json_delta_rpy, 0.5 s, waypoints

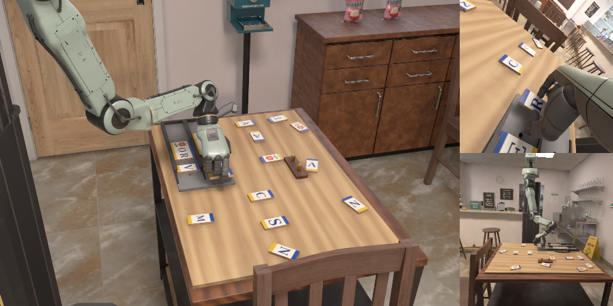R 466 221 46, 1 -2 -100, 23 -97 2, 19, tips 22 30 129, 23 82 130, 8 54 75, -14 52 67. Base. Camera 470 -1107 944, 2 85 -52, 100 -1 1

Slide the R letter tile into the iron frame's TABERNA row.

{"arm": {"position": {"x": -1.3, "y": 1.9, "z": -13.7}, "rotation": {"roll": 0.0, "pitch": 0.3, "yaw": 0.1}, "grip": 0.03, "thumb": {"thumb_x": 0.6, "thumb_y": 4.2, "thumb_z": -2.0}, "index": {"index_x": 1.1, "index_y": -6.7, "index_z": -2.4}, "middle": {"middle_x": 0.0, "middle_y": -0.4, "middle_z": 0.7}, "ring": {"ring_x": 0.0, "ring_y": 0.0, "ring_z": -0.1}}}
